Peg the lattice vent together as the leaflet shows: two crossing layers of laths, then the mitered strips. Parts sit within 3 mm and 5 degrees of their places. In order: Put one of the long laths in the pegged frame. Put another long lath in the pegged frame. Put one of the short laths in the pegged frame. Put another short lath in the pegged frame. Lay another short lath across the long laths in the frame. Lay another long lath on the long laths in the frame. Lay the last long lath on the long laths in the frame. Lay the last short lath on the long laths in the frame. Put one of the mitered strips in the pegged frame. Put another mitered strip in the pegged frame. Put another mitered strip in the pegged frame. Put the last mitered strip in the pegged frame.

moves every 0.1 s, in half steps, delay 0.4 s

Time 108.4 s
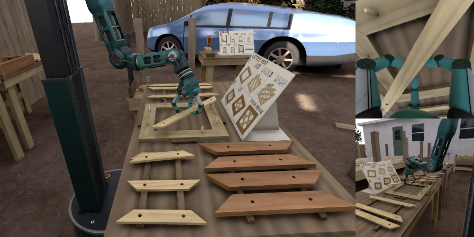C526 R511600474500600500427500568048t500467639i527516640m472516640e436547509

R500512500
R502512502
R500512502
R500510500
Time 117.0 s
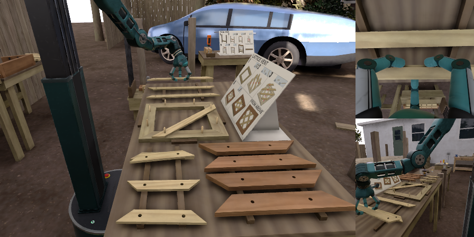C526 R503600601500600500412500548048t500469638i527516640m471517640e447532559

hold
B497500495
B491500487
B484500476
B477501467
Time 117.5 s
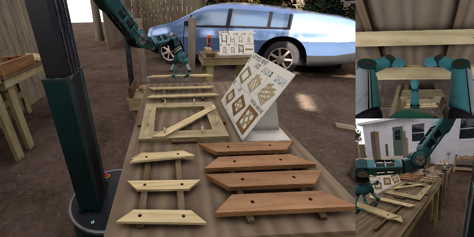C526 R503597601500600500412500548048t500469638i527516640m471517640e447532559

R496496498 B471501457
B465502450
R498498498 B460502442
B455503435
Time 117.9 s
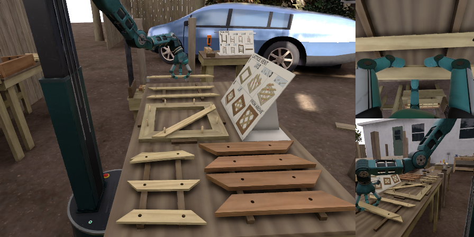C526 R503597597500600500414500551048t500469638i527516640m471517640e445532557

B452503430
R499498498 B448504425
B445504421
R500498500500502500500 B443504418
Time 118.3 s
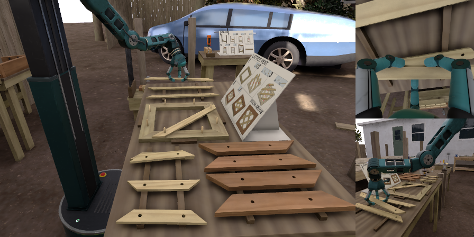C526 R500597580500600500422500563048t500469638i527516640m471517640e436532549

B442505417
R499500503 B442505415
B443505417
B444504420
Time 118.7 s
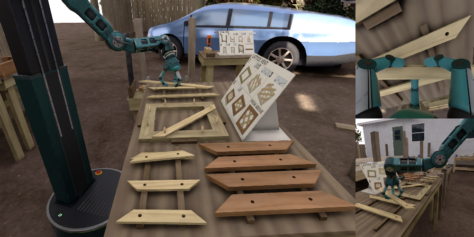C526 R490597556500600500437500578048t500469638i527516640m471517640e421532539

B446504422
B449504426
B452504430
B456503438
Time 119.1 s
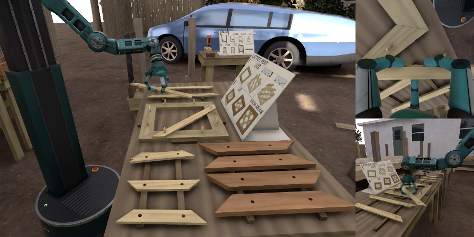C526 R472597532500600500459500591048t500469638i527516640m471517640e402532532

B461503446
B467502453
B473502462
R503500499 B479501471
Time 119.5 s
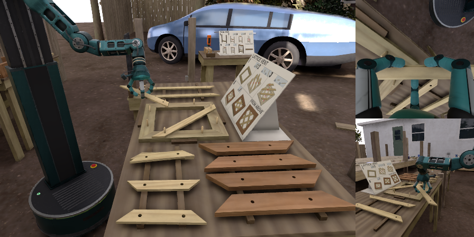C526 R452597515500600500480500598048t500469638i527516640m471517640e383532531

B485501480
R504500502 B492501488
R504502502500498500500 B499501495
B507501499
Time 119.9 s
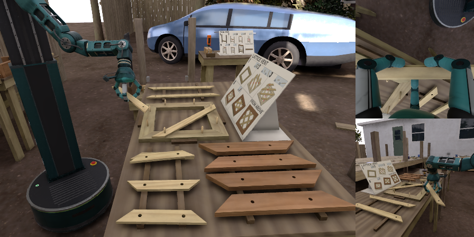C526 R437597506500600500495500600048t500469638i527516640m471517640e371532532

R502502496500500500500 B514501500
B521501499
B528501499
B535500499
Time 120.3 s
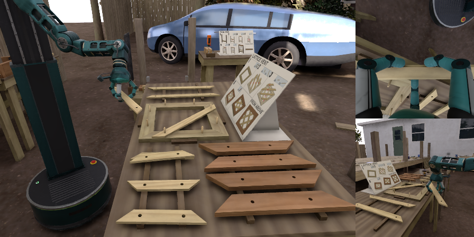C526 R433596506500600500498500600048t500469638i527516640m471517640e368532533

B542500500
B548500503
B553500505
B558500506
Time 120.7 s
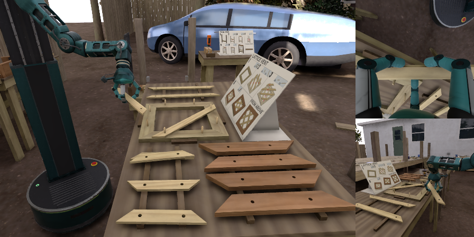C526 R438597501500600500496500600048t500469638i527516640m471517640e373532528

B563500508
R500500500 B567500509
B570500510
B572500511
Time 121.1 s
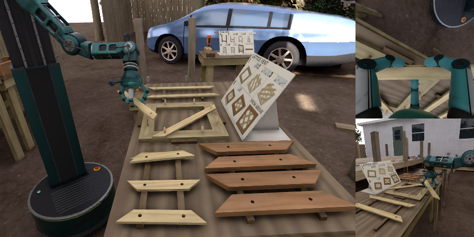C526 R451597488500600500494500600048t500469638i527516640m471517640e385532513

B574500512
B575500513
B575501514
B575501514
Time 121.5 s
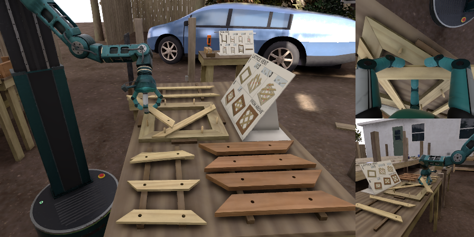C526 R469597470500600500492500600048t500469638i527516640m471517640e402532494

B574501513
B572500512
B569501512
B566501512
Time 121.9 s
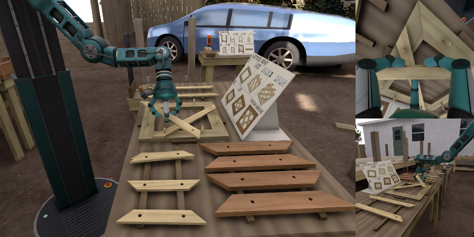C526 R490597451500600500488500599048t500469638i527516640m471517640e423532472

B562501511
B558500509
B553500509
B547500509
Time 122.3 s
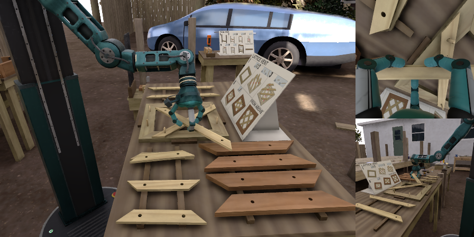C526 R512597433500600500484500599048t500469638i527516640m471517640e444532452

B541500508
B535500507
B528500505
B520500504
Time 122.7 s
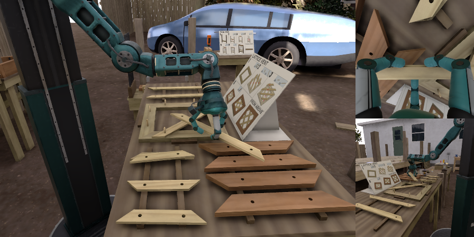C526 R530597419500600500481500598048t500469638i527516640m471517640e461532436

B513500502
hold
hold
hold
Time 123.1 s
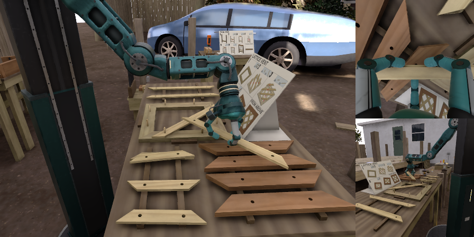C526 R541597411500600500479500598048t500469638i527516640m471517640e472532427

hold
hold
hold
hold
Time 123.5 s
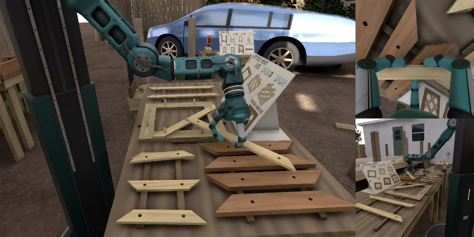C526 R544597409500600500479500598048t500469638i527516640m471517640e474532424

hold
hold
R484494508500494500500
R463490515500484500500
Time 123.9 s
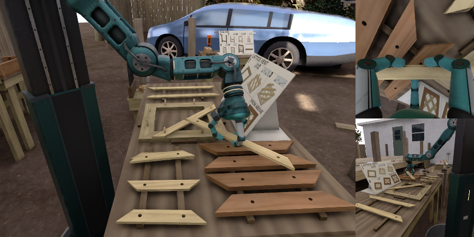C526 R544597410500600500479500598048t500469638i527516640m471517640e474532425

R432488529500470500500
R406484544500458500500
R389482556500448500500
R386484564500444500500
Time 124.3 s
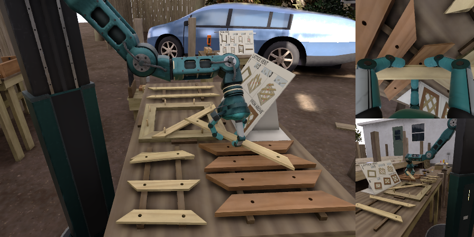C526 R543596410500600500478500597048t500469638i527516640m471517640e473533425

R393490567500442500500
R403494574500442503500
R418498581500442503500
R429502589502442501500
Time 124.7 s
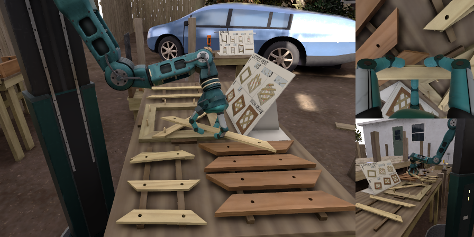C526 R525593418500600500452500588048t500469638i527516640m471517640e451545426

R443504597502442501500
R455506604502442501500
R471510614502442501500
R483514621502442501500
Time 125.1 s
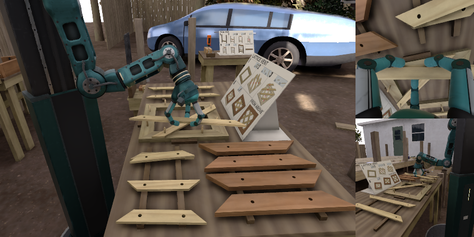C526 R505591433501600499421501561048t500469638i527516640m471517640e429550425

R495516625503442502500
R503520628502442501500
R507522622502448501500
R508522604502456501500
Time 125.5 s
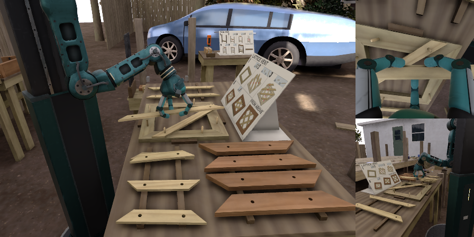C526 R495593454501600499403501523048t500469638i527516640m471517640e423550424

R506520570503470500500
R505516539503484500500
R503510515
hold
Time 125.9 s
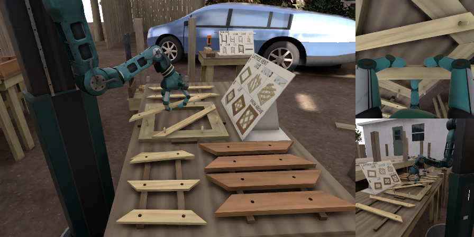C526 R494596479500600499401500483048t500469638i527516640m471517640e430549432

hold
hold
hold
R500502500502498501500
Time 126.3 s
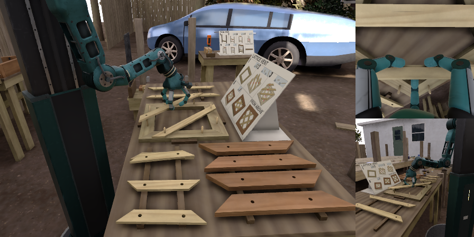C526 R495600489500600499405500469048t500469638i527516640m471517640e434548436

R500506500
R500508500502500504500
R502510501502502504500
R503510502
